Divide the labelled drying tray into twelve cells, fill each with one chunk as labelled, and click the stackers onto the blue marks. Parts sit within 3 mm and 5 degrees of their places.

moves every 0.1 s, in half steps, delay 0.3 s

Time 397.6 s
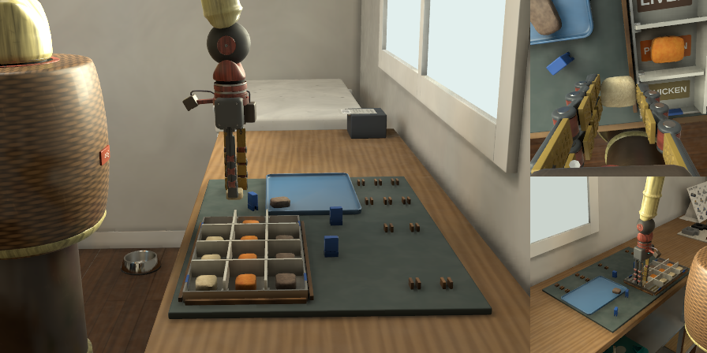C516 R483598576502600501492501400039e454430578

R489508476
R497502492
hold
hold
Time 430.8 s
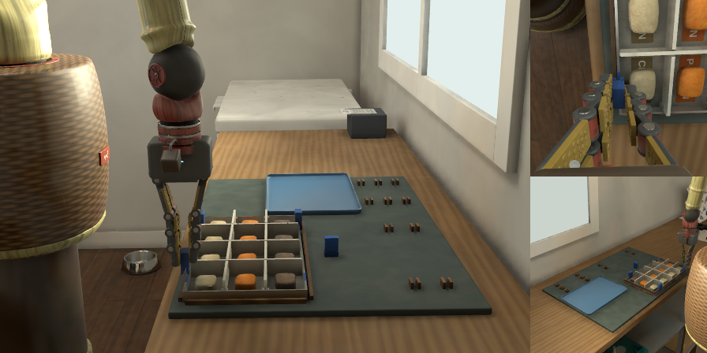C516 R468601499500600499600500500012e440435523

hold
hold
R498496504
hold
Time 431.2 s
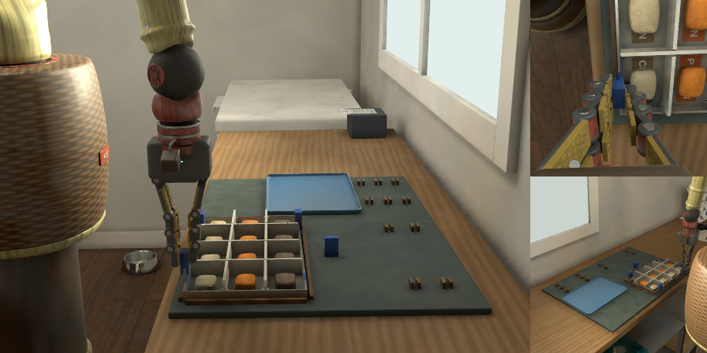C516 R467601499500600500600500500012e440435523

hold
R499506502500502500500
R499514502
R499516502
R499514502
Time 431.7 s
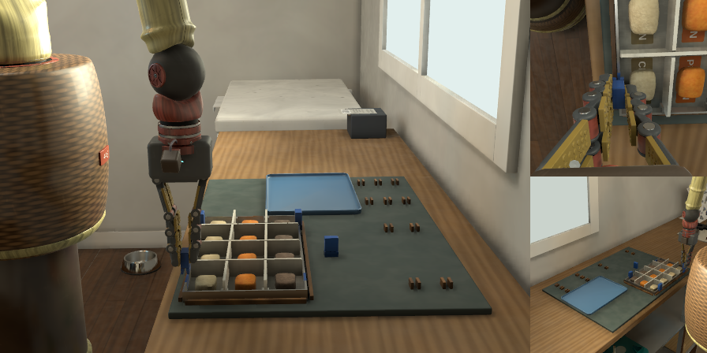C516 R468601499500600500600500500012e440435523

R499514502
R497516501
R497518501
R499522502
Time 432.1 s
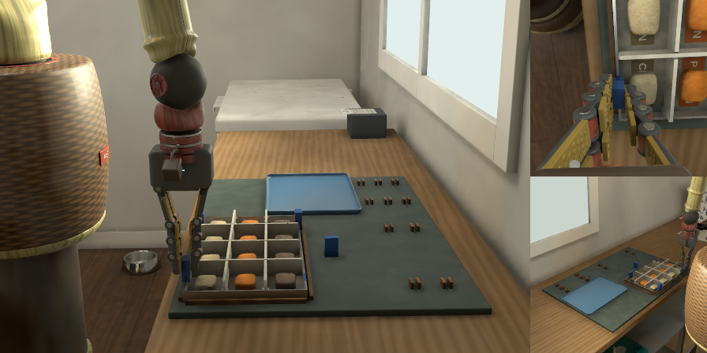C516 R468605499499600500600501499012e442438522

R499524502
R499522502
R499508502
R499494502
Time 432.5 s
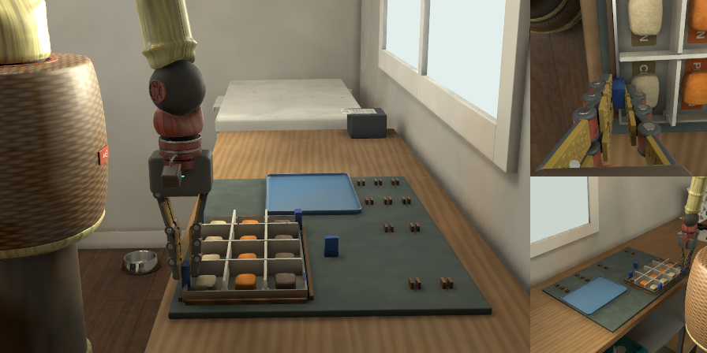C516 R468607499500600500600500499012e443440521

R499488502
R499484502
R496484505
hold
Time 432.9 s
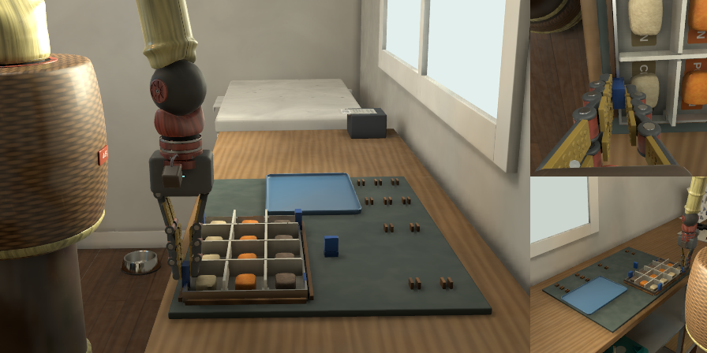C516 R468607499499600500600501499012e443440522

hold
hold
R500500500
R499504502501500498514
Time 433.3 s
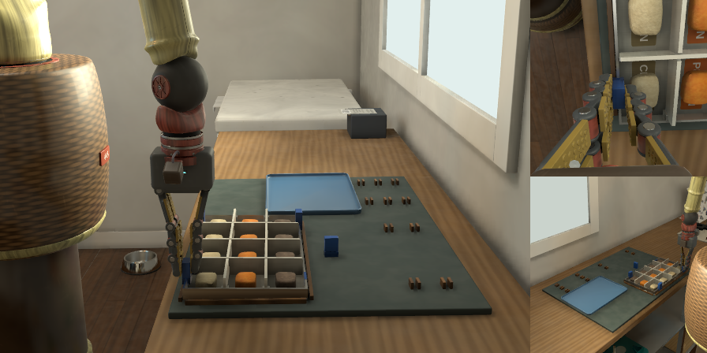C516 R468605499499600499600501499012e442438522

R497502501
R497498503
hold
hold
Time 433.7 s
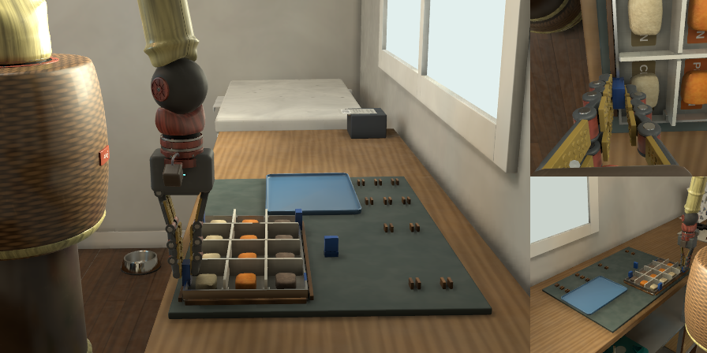C516 R468606499499600500600501499012e442439522

hold
hold
hold
R499492502
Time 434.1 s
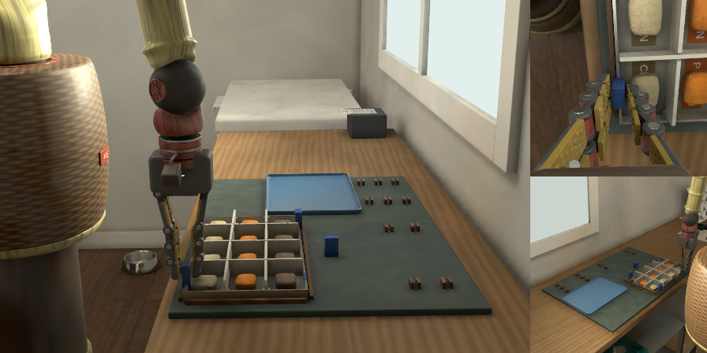C516 R468606499500600500600500499022e442439522

R501470503500502500500
R507448505500508500500
R522452514500520500500
R538468523500532500500
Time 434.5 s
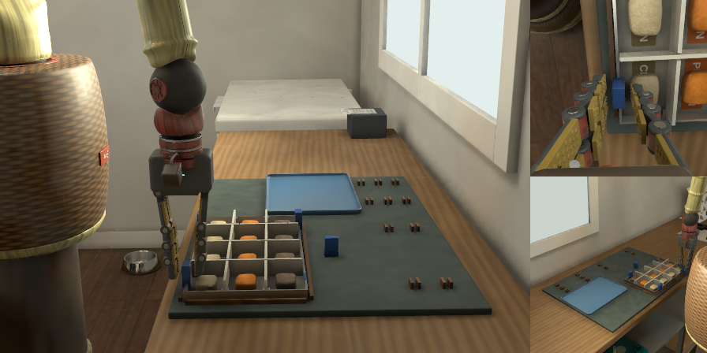C516 R468606499500600500600500499026e442439522

R547484527500538500500
R552492527500538500500
R551498529500538500500
R549498528500538500500
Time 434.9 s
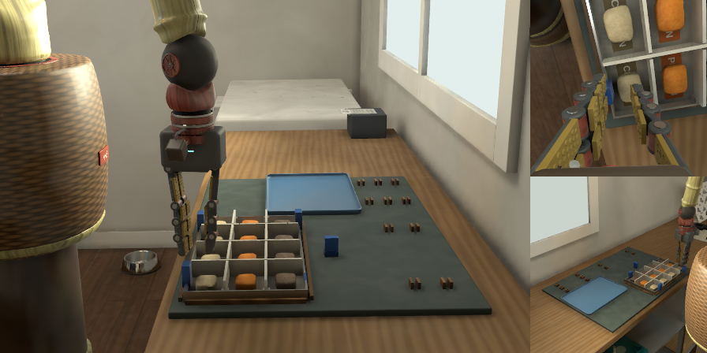C516 R474597503500600500598500481026e442433526

R548496530500538500500
R551496529501538498500
R551496529501538498500
R549498528499538497500
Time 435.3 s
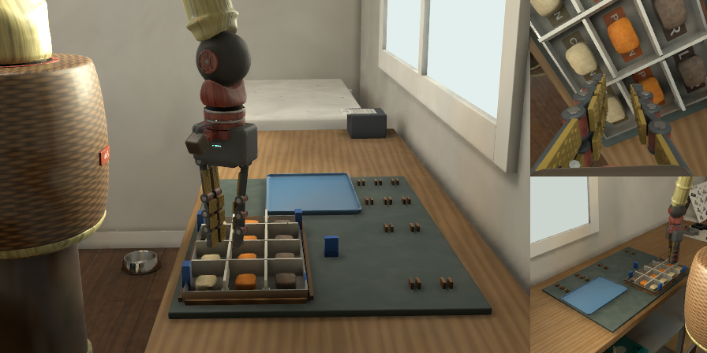C516 R485598508499600500589501455026e448434531

R548498530498538499500
R551496529500538500500
R551496529501538498500
R549496528501538498500
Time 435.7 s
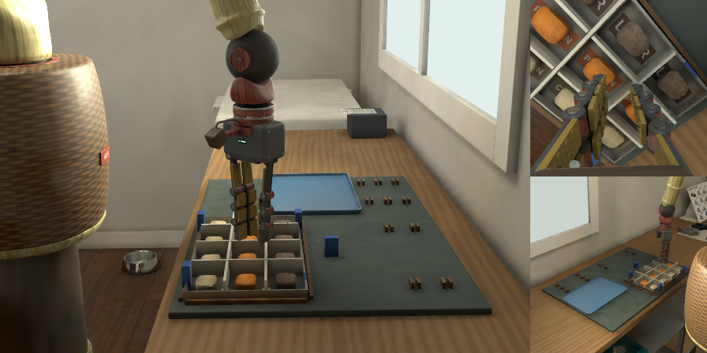C516 R496598514500600500573500431026e453436536

R548496530501538498500
R551496529499538497500
R551496529498538499500
R550498530500538500500
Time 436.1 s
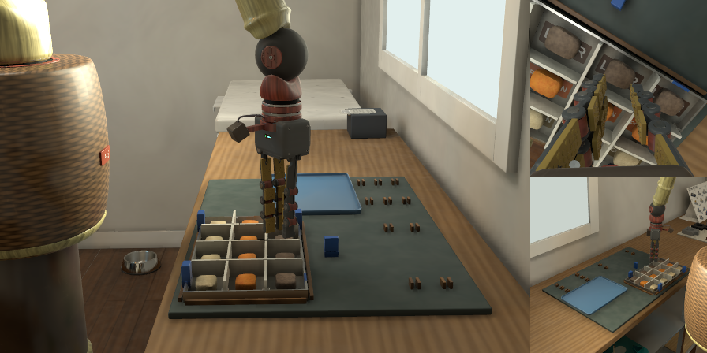C516 R508597520500600500551500414026e458439541

R549498528501538498500
R547500527499536497500
R542506525499530497500
R532512521501522498500
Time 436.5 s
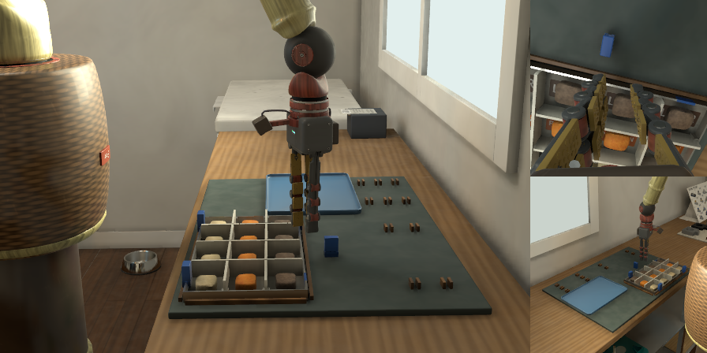C516 R519598526500600500524500403026e463442546

R517508512500512500500
R505500504
R497496501501500498500
R497496501501500498500
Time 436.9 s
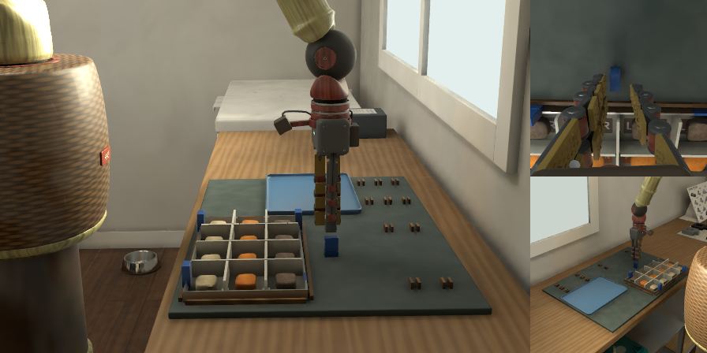C516 R527600530501600500504500400026e467446549

hold
R499500502
R499518502
R498534504
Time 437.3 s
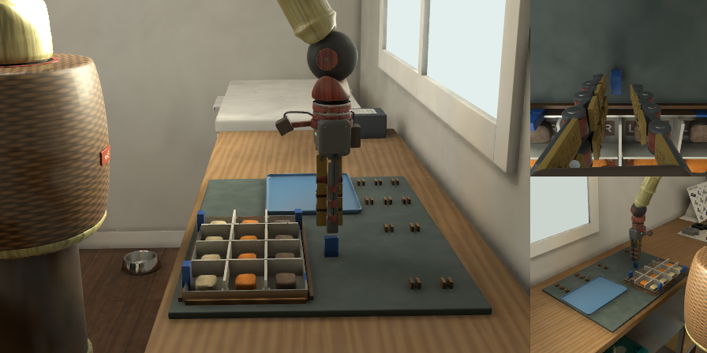C516 R528600531501600500503500400026e468447549

R497538503
R499528502500498500474
R497514501
R497502501
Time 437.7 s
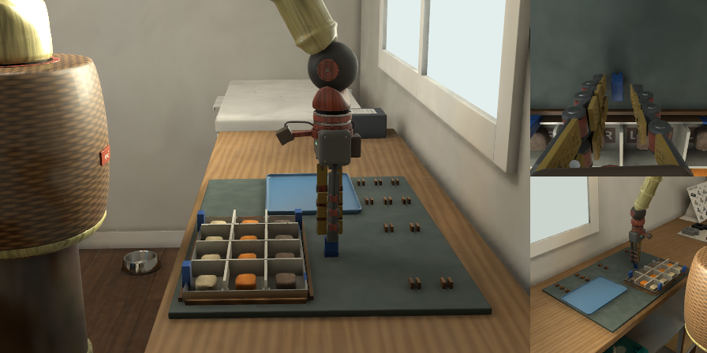C516 R528605531500600500504500400026e469450549

R497496501
Re489518506
Re489518506
hold
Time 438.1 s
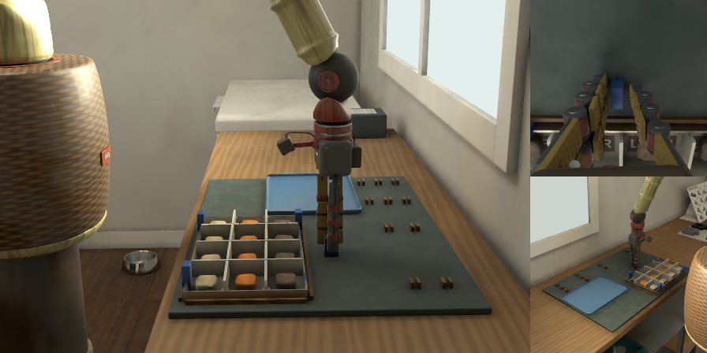C516 R528609531500600500504500400022e470454549

hold
hold
hold
R497472501500498500500
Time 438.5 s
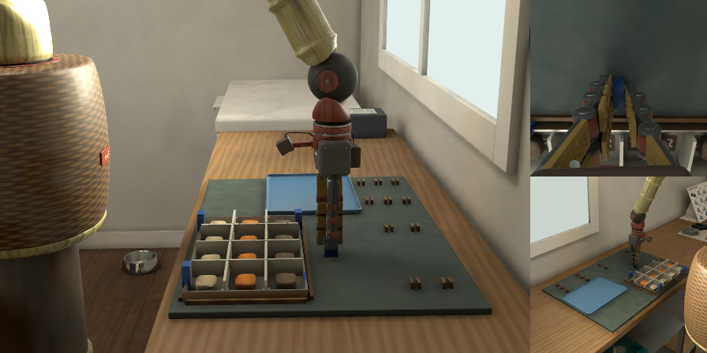C516 R528609531500600500504500400013e469455549

R497448501500494500500
R497444497500482500500
R492458492500468500500
R492468483500462500500
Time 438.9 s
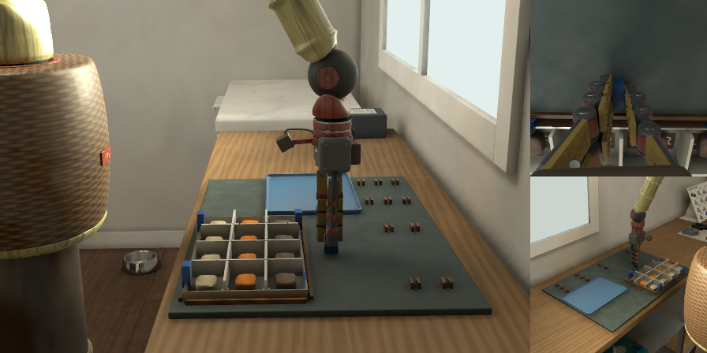C516 R528605531501600500506500400012e468453549

R492474479500462500500
R488482473502462501500
R487486470500460500500
R485490469500460500500
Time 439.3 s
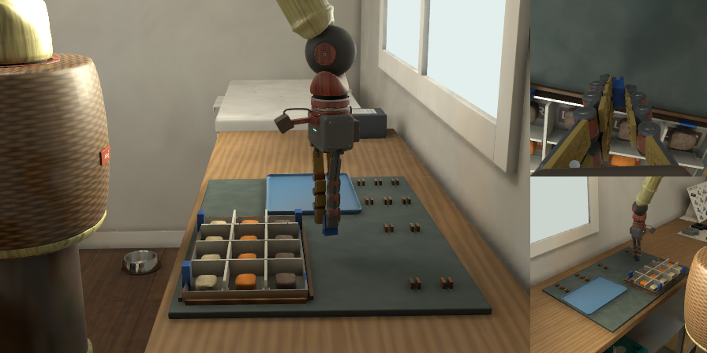C516 R527597529501600500528500404012e465446549

R485494469499462502500
R485496469499462502500
R485496469500460500500
R485496469500462500500
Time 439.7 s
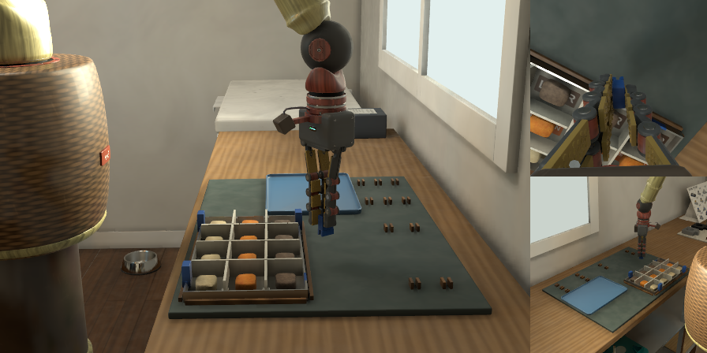C516 R524595522501600501555500416012e463444545

R485496469500462500500
R485496469498462499500
R485496469498462499500
R484496471500460500500
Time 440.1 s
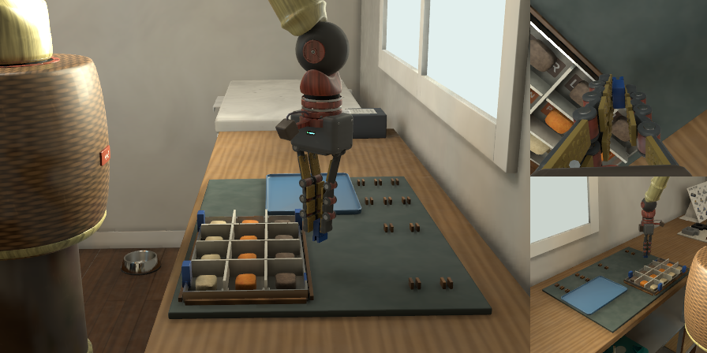C516 R521595515500600501576500435012e462444541

R484498471500460500500
R487498470500462500500
R487498470497462501500
R485500469497462501500
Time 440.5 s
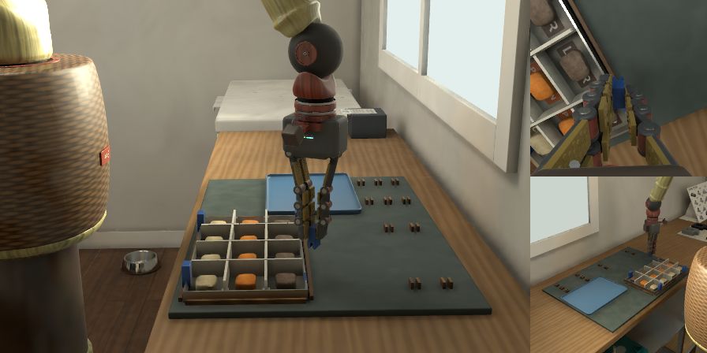C516 R518595508500600500592500460012e460444537

R485506474500462500500
R488518482500472500500
R490528487500482500500
R493522495
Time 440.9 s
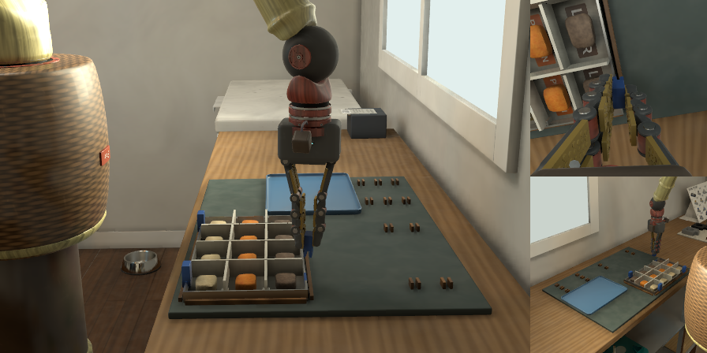C516 R516596501500600499599500487012e459445534

hold
hold
hold
hold
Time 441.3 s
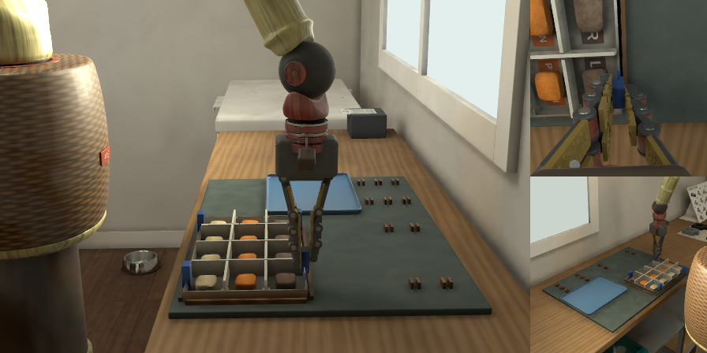C516 R515601499499600500600501499012e459449531

hold
R500506504500498500500
R499514506
R498516506
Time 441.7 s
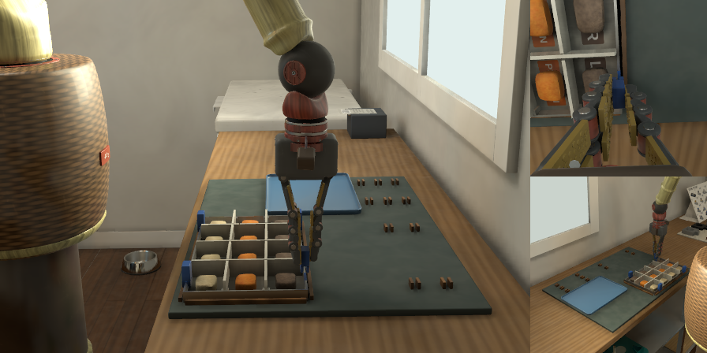C516 R515601499500600500600500499012e459449531

R498512504
R497514503
R497518503
R497518503
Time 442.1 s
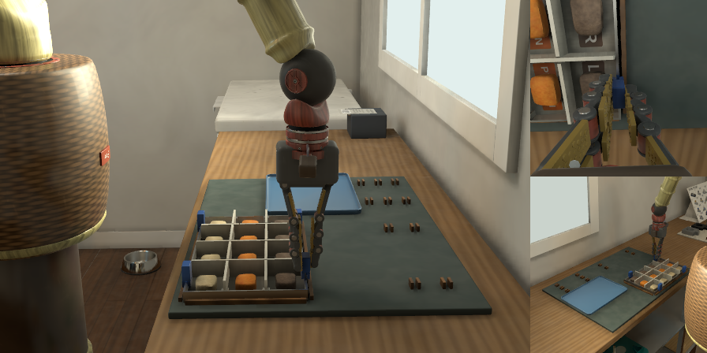C516 R515604499499600500600501500012e460451531

R498522504
R498524504
R498522504500500500500
R497508503
